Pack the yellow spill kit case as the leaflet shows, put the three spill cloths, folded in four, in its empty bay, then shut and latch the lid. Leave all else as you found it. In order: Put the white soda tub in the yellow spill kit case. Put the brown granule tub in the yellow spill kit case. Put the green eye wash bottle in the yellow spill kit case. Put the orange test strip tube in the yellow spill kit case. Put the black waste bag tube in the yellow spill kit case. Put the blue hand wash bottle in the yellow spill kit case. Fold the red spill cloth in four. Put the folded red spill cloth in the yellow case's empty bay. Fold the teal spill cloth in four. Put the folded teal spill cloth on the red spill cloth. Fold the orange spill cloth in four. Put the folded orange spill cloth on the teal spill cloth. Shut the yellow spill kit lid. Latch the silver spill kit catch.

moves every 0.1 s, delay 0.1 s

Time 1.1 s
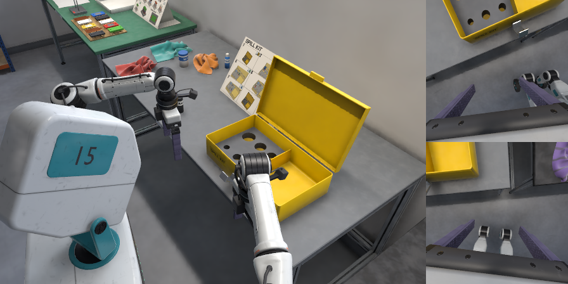C541 R523705385500600500535500406128e525654312 L464704478500600500535500406128e390648470

hold
B500500502
B500500507
B500500513
B500500520
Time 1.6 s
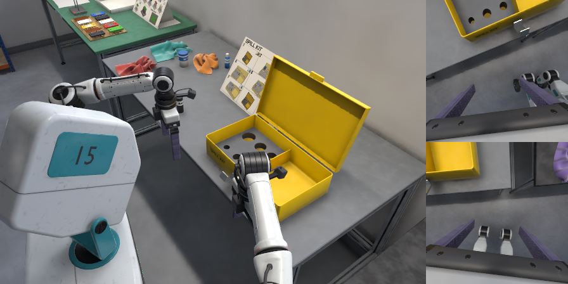C541 R523705387500600500536500407128e525654313 L462704478500600500536500407128e389648470

B500500527
L499500500 B500500533
R499500501 B500500539
B500500545
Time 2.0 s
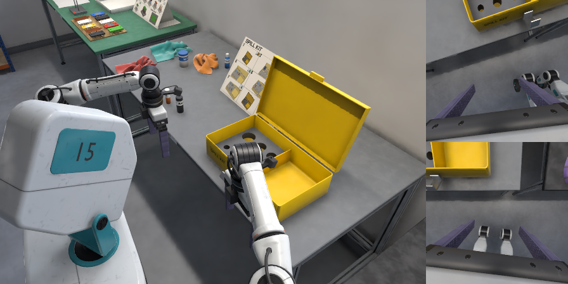C541 R518705395500600500544500410128e527654321 L450704481500600500544500410128e379649467

B500500550
L499500500 B500500556
B500500561
B500500565
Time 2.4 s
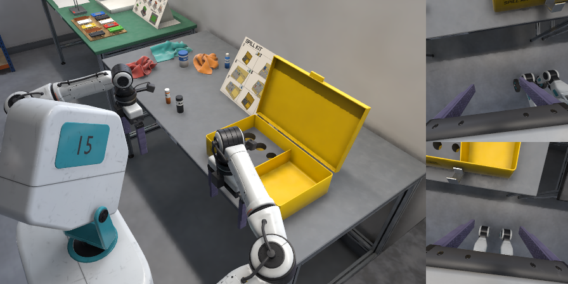C541 R508705410500600500558500418128e529654337 L427704484500600500558500419128e360649458

B500500569
B500500572
B500500576
L499500500 B500500578
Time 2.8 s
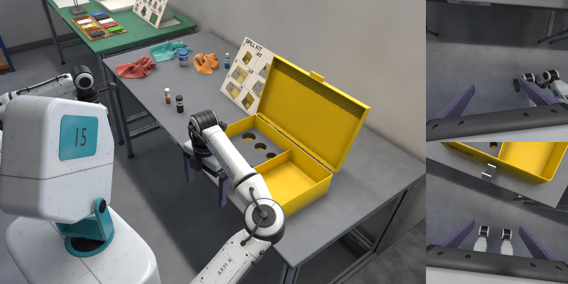C541 R492705427500600500574500433128e527654360 L396704482500600500574500433128e337649443

B500500580
B500500582
B500500584
R499500501 B500500584
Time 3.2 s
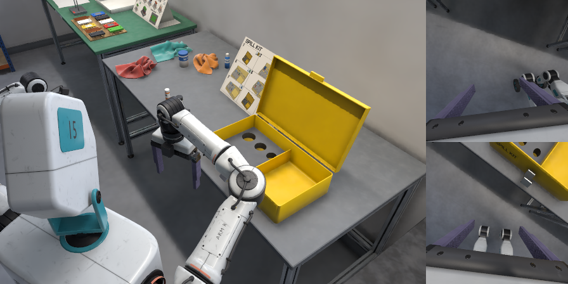C541 R468705441500600500588500453128e520654385 L362704471500600500588500453128e315649419

B500500583
R500500500 B500500583
B500500582
B500500580
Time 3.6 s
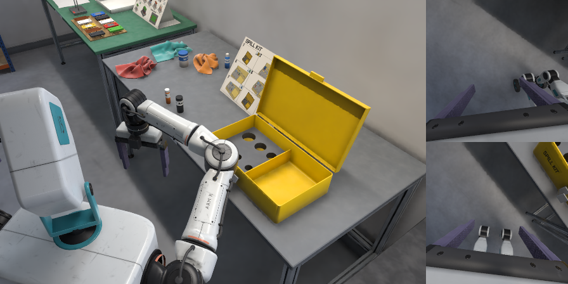C541 R441705450500600500597500477128e505654408 L331704451500600500597500477128e299649389

B500500578
B500500576
B500500572
B500500568
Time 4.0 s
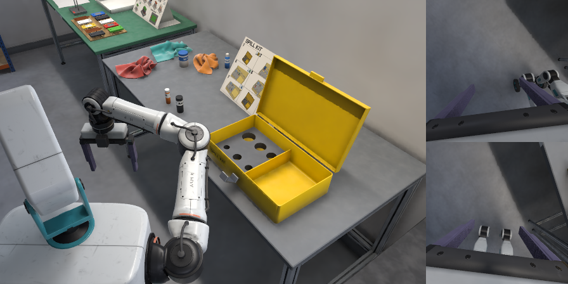C541 R415705451500600500600500501128e487654426 L308704427500600500600500501128e291649358

B500500564
B500500560
R501500500 L500500501 B500500555
B500500550
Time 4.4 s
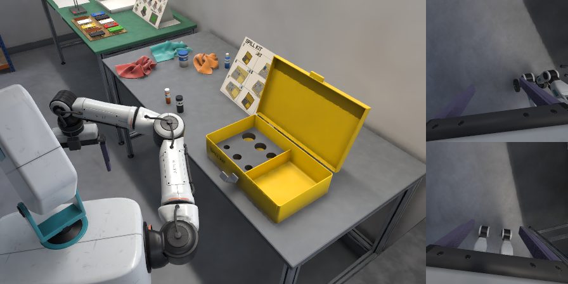C541 R392705447500600500598500522128e465654439 L293704401500600500598500522128e291649326

B500500545
B500500539
B500500532
B500500525
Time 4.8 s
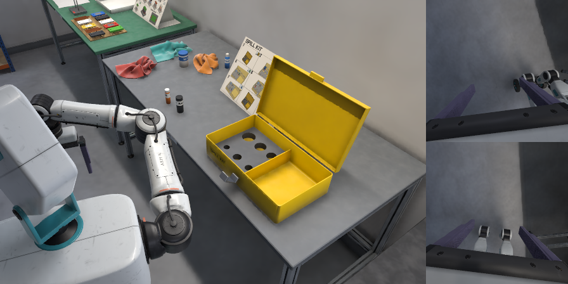C541 R381705443500600500595500532128e455654443 L287704386500600500594500533128e293649313

L501500501 B500500519
B500500513
R501500501 B500500506
B502500501
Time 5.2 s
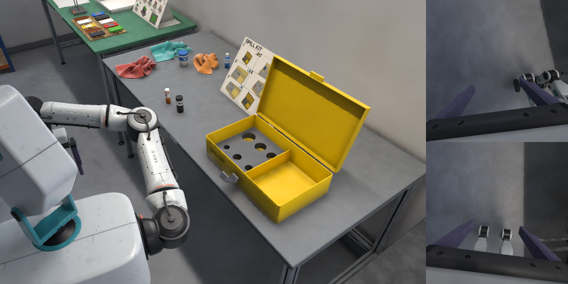C541 R376705441500600500593500537128e449654445 L285704379500600500593500538128e295649306

B507500500
L500500501 B513500500
B519500500
B526500500
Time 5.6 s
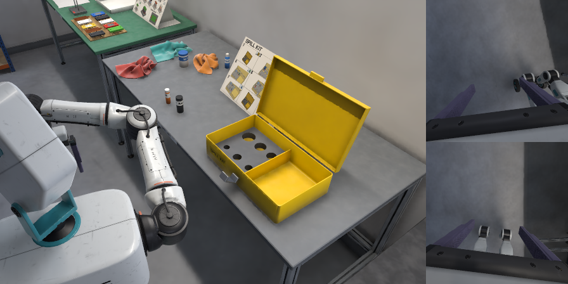C541 R374705445500600500593500537128e448654448 L284704383500600500593500538128e294649308

B532500501
B537500501
B542500500
R500500500 B547500500
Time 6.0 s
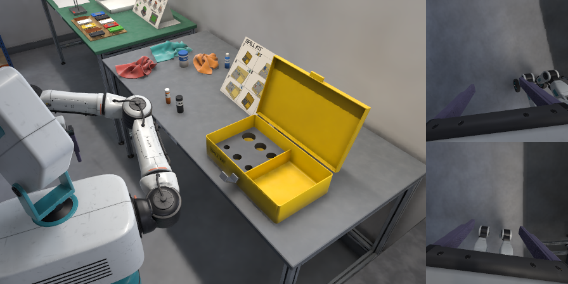C541 R368705461500600500593500537128e441654464 L277704398500600500593500538128e287649325

B551500500
B555500500
B559500501
B563500501
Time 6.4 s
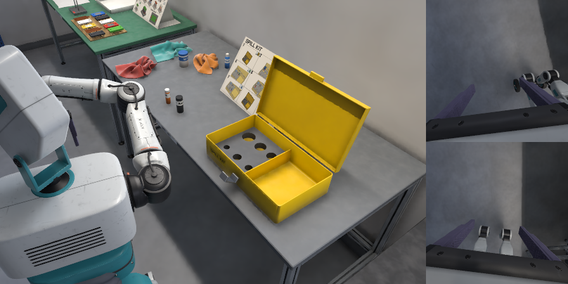C541 R359705483500600500593500537128e432654487 L268704420500600500593500538128e278649347

B566500500
B568500500
B570500501
B572500501
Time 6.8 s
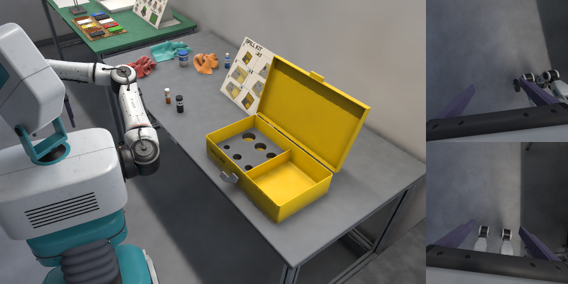C541 R349705507500600500593500538128e424654507 L258704445500600500593500538128e270649367

B572500500
B572500500
B572500500
B572500501
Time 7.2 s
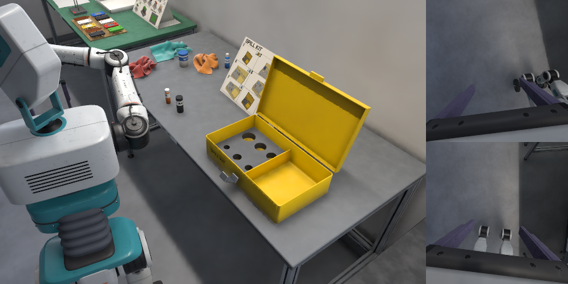C541 R337705537500600500593500538128e412654537 L246704474500600500592500538128e258649397

B571500501
B569500500
B566500500
B563500500
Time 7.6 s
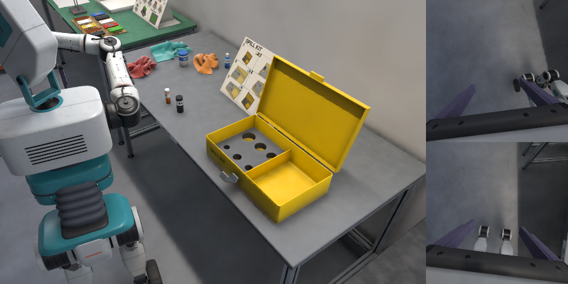C541 R325705565500600500593500538128e400654566 L234704503500600500592500538128e246648426

B560500501
B556500501
B552500500
B548500500
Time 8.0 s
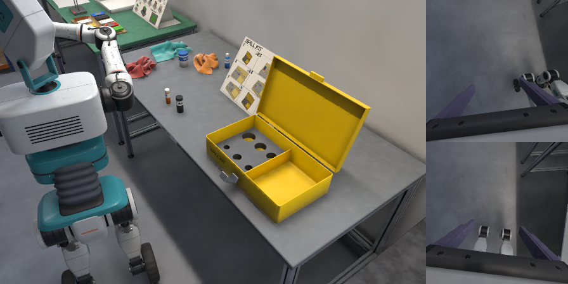C541 R315705589500600500593500538128e389654591 L224704526500600500592500538128e236648450

B543500500
B537500500
B532500500
B526500500
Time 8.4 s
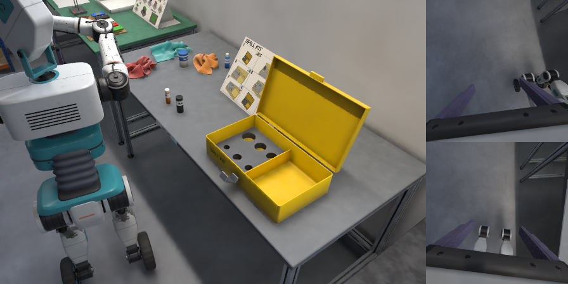C541 R308705606500600500593500538128e382654608 L218704543500600500592500538128e229648468

B520500500
B514500500
B508500500
hold
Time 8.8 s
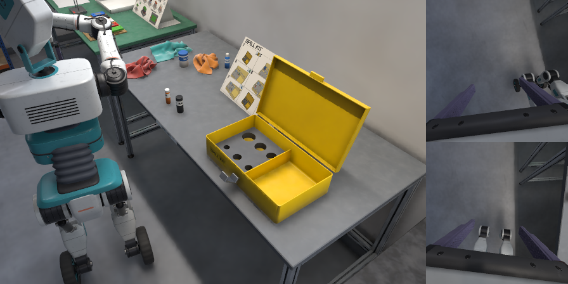C541 R305705613500600500593500538128e378654617 L215704550500600500592500538128e226648477

B501500496
B503500489
B505500482
B506500477
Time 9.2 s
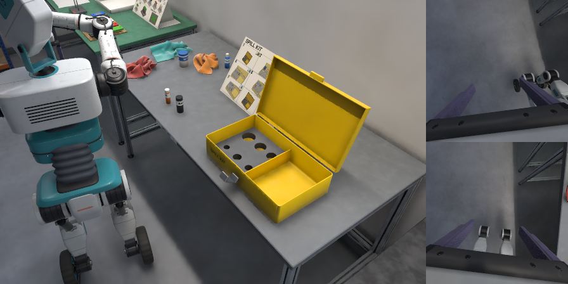C541 R307705615500600500593500536128e379654618 L215704554500600500593500536128e225649479

B507500471
R501500500 B508500465
L500500501 B510500459
B511499453
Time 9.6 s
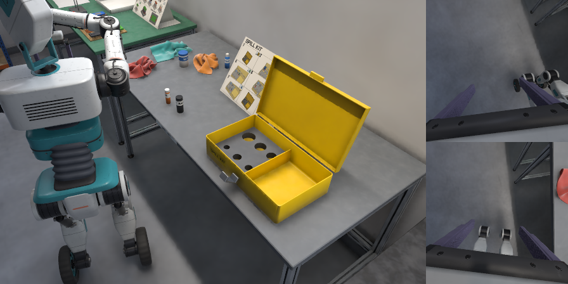C541 R316705622500600500596500527128e387654618 L218704570500600500596500527128e221648493

L500500501 B512499448
L501500501 B513499443
B514500439
B515499435
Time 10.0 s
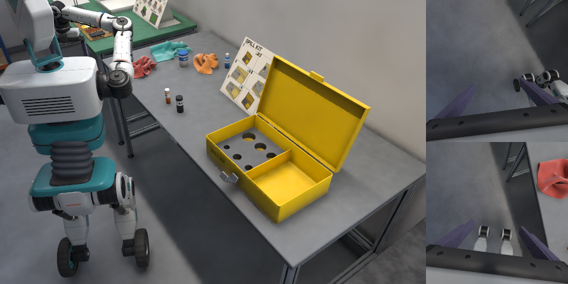C541 R332705632500600500599500511128e402654616 L228704597500600500599500511128e218648520

B516499431
R501500500 B517499427
B518499424
L500500501 B518499422
